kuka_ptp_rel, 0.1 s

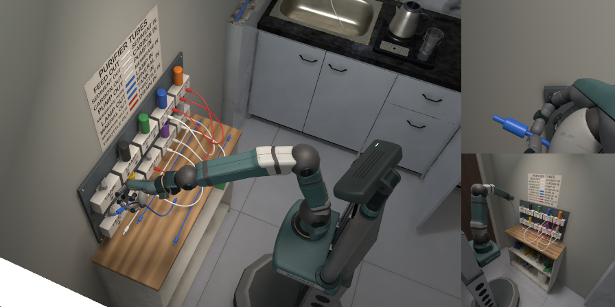R joints -27 12 96 9 54, 629 337 1248, 27 69 -67, 96 -23 15, 0, tips 19 37 107, 22 53 108, 7 45 63. Torso joints 625. Base. Camera 115 889 2517, 18 -57 -80, -92 -38 6

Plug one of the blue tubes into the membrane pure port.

PTP_REL {A1 1.03, A2 -2.08, A3 -1.20, A4 3.31, A5 1.96}
SET_thumb({thumb_x 0.7, thumb_y 0.9, thumb_z -2.0})
SET_index({index_x 1.0, index_y -2.2, index_z -2.0})
